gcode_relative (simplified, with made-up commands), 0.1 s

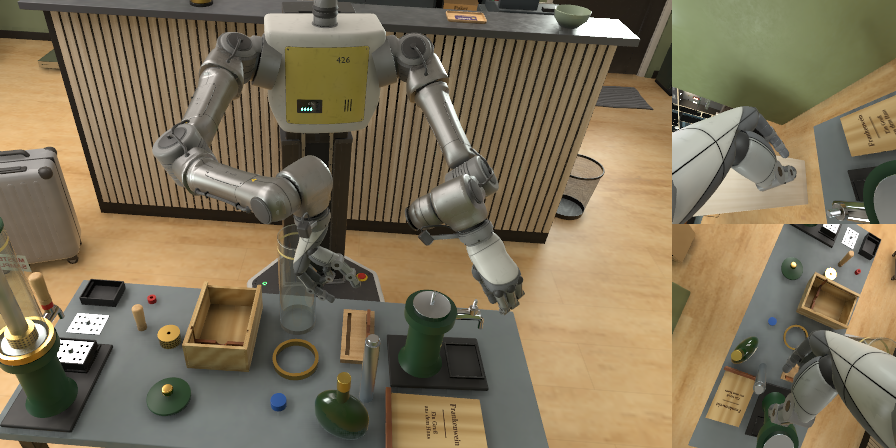R 740 -42 311, 32 67 -67, -27 -61 -74, 34, tips 13 16 134, 16 86 135, 7 47 80, -11 43 71. L 774 269 278, -8 35 -93, -96 -28 -2, 6, tips 16 -35 134, 17 -67 136, 7 -47 80, -11 -43 71. Base. Camera 1459 -176 1046, -78 13 -62, 13 99 4

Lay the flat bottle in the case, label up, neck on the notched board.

T1 G91 G1 X2.5 Y-0.4 Z-2.4 A0.2 B0.6 C-3.9 S34.4
